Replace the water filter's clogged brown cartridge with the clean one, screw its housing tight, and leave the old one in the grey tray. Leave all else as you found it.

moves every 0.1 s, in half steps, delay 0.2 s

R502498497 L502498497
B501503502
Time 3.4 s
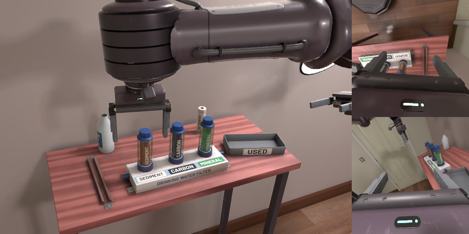C529 R621612475407507463468537587110e721554442 L486610417500600500403500478110e495528346

B504511506
R500500500 B507523512
R493500500 B510534518
B512543524
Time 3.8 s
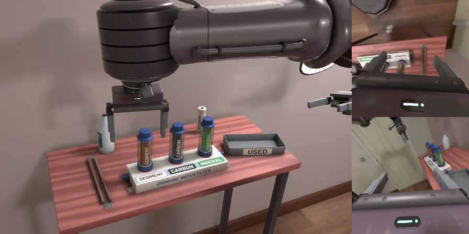C529 R618612475408507462467537587110e718554443 L483609416499600500403499476110e493528345

L490504497 B514549527
B515553529
B516555530
B515554530
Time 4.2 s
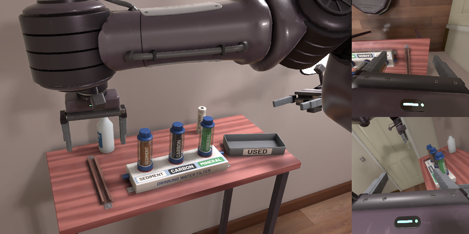C529 R587612475411507455461537584110e694554449 L457610406500600500405500469110e476528337

B514550528
B513544525
B511537521
B508527515
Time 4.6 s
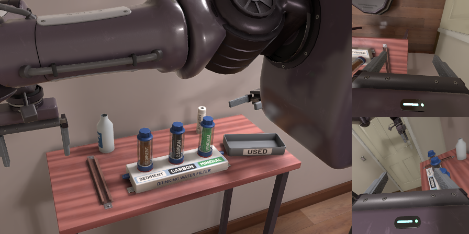C529 R553612471415507447453537580110e661554456 L430610392500600500408500461110e454528324

B505517509
hold
hold
hold
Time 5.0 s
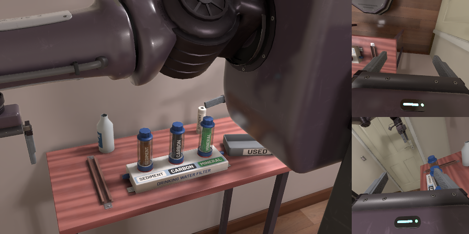C529 R537612469417507444450537578110e643554458 L417610384500600500410500457110e443528317

hold
hold
hold
hold
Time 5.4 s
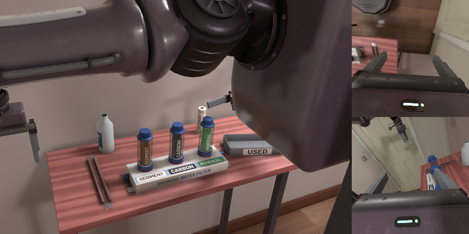C529 R540613469417507444450537578110e643554458 L419609385500600500410500457110e443528317

hold
hold
R506498499 L507498497502502501500
L514508495506514505500
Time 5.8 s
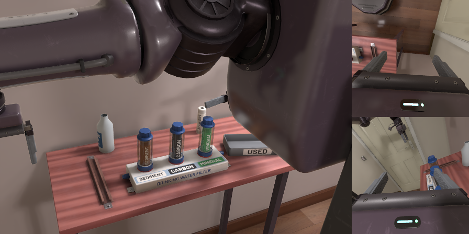C529 R538612469417507444450537578110e642554458 L418610384500600500410500457110e443528317

L522522494510530510496
L534534490515550516500
L547542490519568521493
L554542497517580527500e565552431
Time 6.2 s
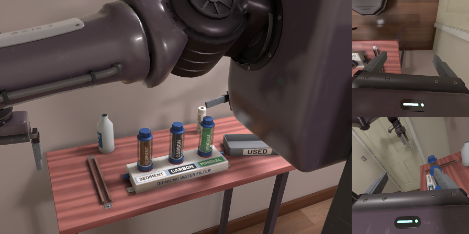C529 R538612469417507444450537578110e643554458 L421613384495600506404497473110e445533312

L555538503514586532490e569548442
L555534510507588535500e574564455
L552530518500590534496e572574473
L550524526495592534500e555558488
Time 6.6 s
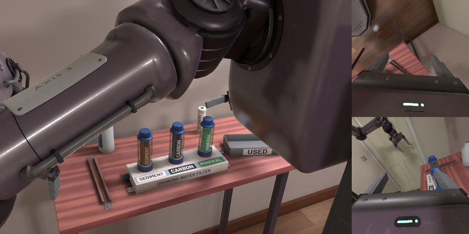C529 R538612469417507444450537578110e642554458 L432622383484596523408477531100e460546297

L549520531491592536497e529528494
L547514534487594538500e493494503
L546510536483594537496
L544506542480594535500
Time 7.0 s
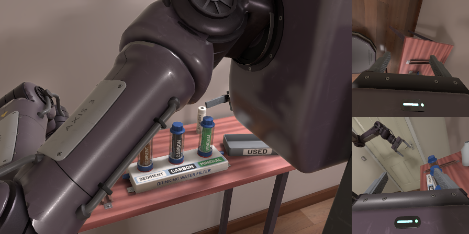C529 R538612469417507444450537578110e642554458 L443628390478592532457461581093e472557293

L542504545479592532497
L537502541480582528500
L530498537481568523500
L525496533483562520497e453492565
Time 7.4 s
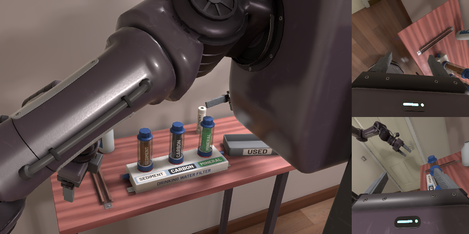C529 R538612469417507444450537578110e642554458 L452629399478592534529473592086e460550299

L524494532482562519500e486542549
L529494536481564516500e501568553
L530490541481568516496e503572564
L529490548477576518500
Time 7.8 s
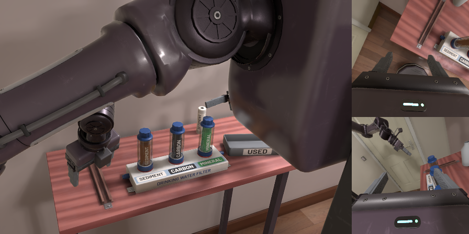C529 R538612469417507444450537578110e642554458 L457629407479593531572493569083e450549312

L532488555474584518497
L531486557479580515500e483516606
L526486549482568512500e462470593
L521486540483562510496e461452588
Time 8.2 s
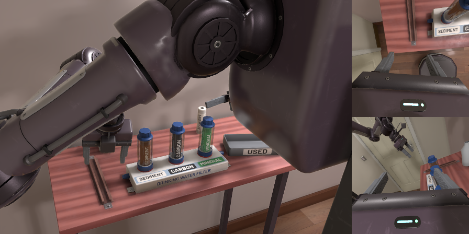C529 R538612469417507444450537578110e642554458 L464627418484596525598512517076e450564329

L523486539483568510500e470448589
L526486546481574509500e479450594
L529486553481582509497e491454597
L531486559480590508500e502456603
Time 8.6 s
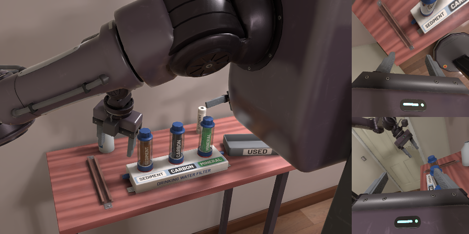C529 R538612469417507444450537578110e643554458 L469625428487597519591519464072e443555349

L534484562481596506497e509448603
L536482563482598504500e515434602
L535482560483600503496e523418601
L534484559486600499500e534412596
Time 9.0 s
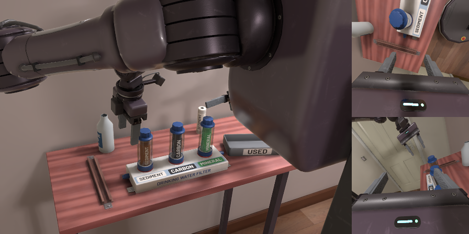C529 R538612469417507444450537578110e643554458 L475622442493599511546513412066e442545370

L531486557487594498500e544416589
L525490550490582497500e553426577
L519498538492564497497e550444561
L512510524495542496500e542458545
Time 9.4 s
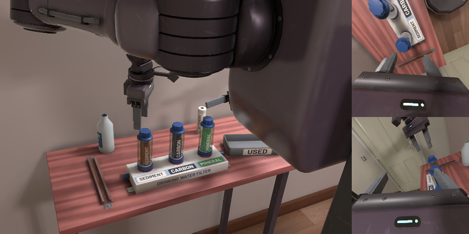C529 R539612469417507444450537578110e643554458 L483619455498600503476502403062e449527390

L506514509498522499500e532468531
Le517478515
hold
hold
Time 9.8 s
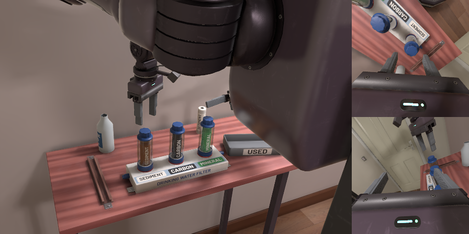C529 R539612469417507444450537578110e643554458 L485621460499600500450499413059e458516400

hold
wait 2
L499498494
hold
L499498494
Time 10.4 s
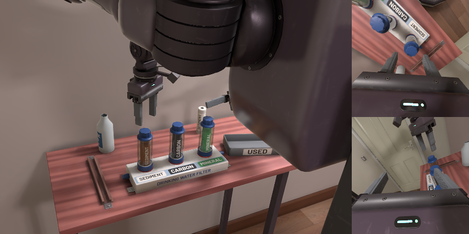C529 R539612469417507444450537578110e643554458 L485621460500600500450500413059e458515400

hold
hold
L500516497500500500496
L498532496500500500489
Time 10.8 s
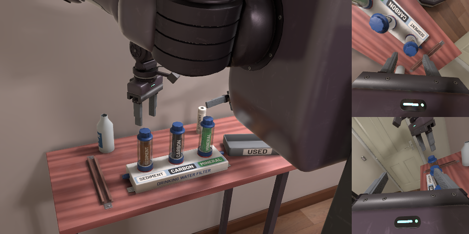C529 R539612469417507444450537578110e643554458 L485621460499600500450500413059e458515400

L497544498
L496548499500500500486e513522517
L498540496e515516516
L498526496e512514511
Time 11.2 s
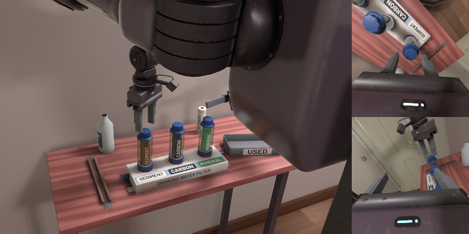C529 R539612469417507444450537578110e643554458 L484629460499600499450499413046e459518402

L498512496e504508505
hold
hold
L501498498501500498460
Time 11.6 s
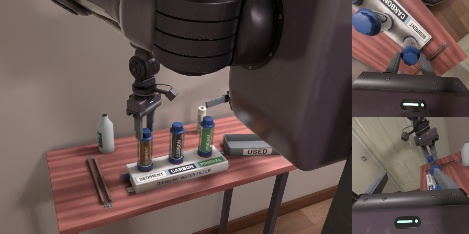C529 R539612469417507444450537578110e643554458 L484634459499600499450499413045e460521403

L501498498501500498460
L500500497500500500460
L500500497500500500460
L500498497500500500490
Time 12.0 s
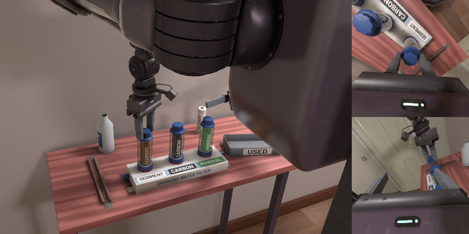C529 R539612469417507444450537578110e643554458 L484634460500600500450500413036e460521403

L500498497500500500490
L500498497500500500490
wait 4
L500498497500468500500
L500498497500434500500
L500498497500412500500
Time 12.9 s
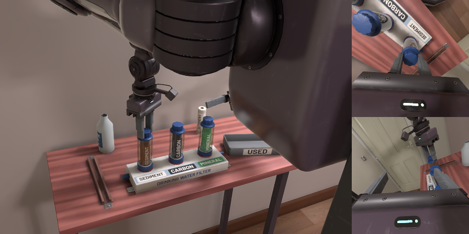C529 R539612469417507444450537578110e643554458 L484634459500600500450500413032e460521403

L500498497500400500500
L500498497500396500500
L500498497500394500500
L500498497499394502500
